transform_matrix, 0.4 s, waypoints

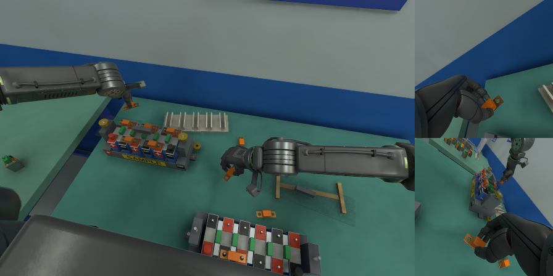R 380 -3 943, 1 0 -100, 48 88 0, 14, tips 12 26 104, 20 52 106, 5 52 104, -8 34 48, -18 34 44. L 549 396 980, 0 0 -100, -82 -57 0, 13, tips 13 -26 105, 20 -52 105, 5 -52 106, -8 -35 47, -18 -35 43. Base. Head 12 55. Camera 125 16 1466, 56 12 -82, 21 -98 0
right matrix: -0.876 0.483 0.007 0.380 0.483 0.876 -0.001 -0.003 -0.006 0.003 -1.000 0.943; gripper: 0.014; thumb: 0.012 0.026 0.104; index: 0.020 0.052 0.106; middle: 0.005 0.052 0.104; ring: -0.008 0.034 0.048; little: -0.018 0.034 0.044
left matrix: 0.571 -0.821 0.003 0.549 -0.821 -0.571 0.002 0.396 0.000 -0.003 -1.000 0.980; gripper: 0.013; thumb: 0.013 -0.026 0.105; index: 0.020 -0.052 0.105; middle: 0.005 -0.052 0.106; ring: -0.008 -0.035 0.047; little: -0.018 -0.035 0.043
base: 0.000 0.000 0.000
head: 0.210 0.959

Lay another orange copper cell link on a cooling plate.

right matrix: -0.986 0.167 -0.002 0.356 0.167 0.986 -0.001 -0.013 0.002 -0.002 -1.000 0.953; gripper: 0.000; thumb: 0.014 0.039 0.101; index: 0.019 0.045 0.104; middle: 0.004 0.047 0.102; ring: -0.008 0.035 0.047
left matrix: 0.268 -0.963 0.004 0.516 -0.963 -0.268 0.002 0.358 0.000 -0.004 -1.000 1.000; gripper: 0.001; thumb: 0.014 -0.039 0.100; index: 0.019 -0.047 0.103; middle: 0.005 -0.044 0.103; ring: -0.008 -0.035 0.048
head: 0.213 0.959
